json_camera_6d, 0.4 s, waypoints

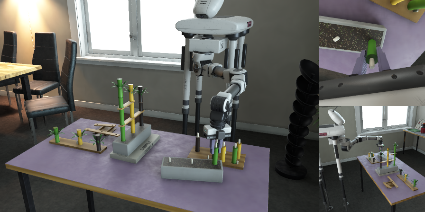R 252 201 1242, 0 94 34, 97 -8 22, 23. Base. Camera 761, -1 -94 -35
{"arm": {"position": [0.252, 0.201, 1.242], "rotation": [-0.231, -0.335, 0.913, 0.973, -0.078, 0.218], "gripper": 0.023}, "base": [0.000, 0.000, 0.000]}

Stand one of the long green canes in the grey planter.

{"arm": {"position": [0.253, 0.216, 1.247], "rotation": [-0.231, -0.337, 0.913, 0.973, -0.079, 0.217], "gripper": 0.000}, "base": [0.000, 0.000, 0.000]}
